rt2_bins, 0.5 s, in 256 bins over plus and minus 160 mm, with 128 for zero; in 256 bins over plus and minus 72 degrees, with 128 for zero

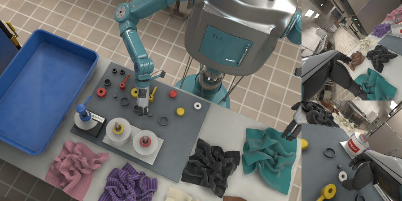R 456 -229 963, 0 0 -100, 96 30 0, 47, tips 15 16 124, 24 78 125, 6 77 125. L 381 318 1244, 0 0 -100, -100 0 0, 96, tips 15 12 123, 21 -106 124, 4 -106 125. Base. Camera 868 -6 2198, -34 -16 -93, -43 90 0

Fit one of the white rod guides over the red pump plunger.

0 128 129 119 128 127 128 131 128 128 128 128 128 128 128 128 128 128 128 128 128 128 128 0 128 128 128 128 128 128 128 128 128 128 128 128
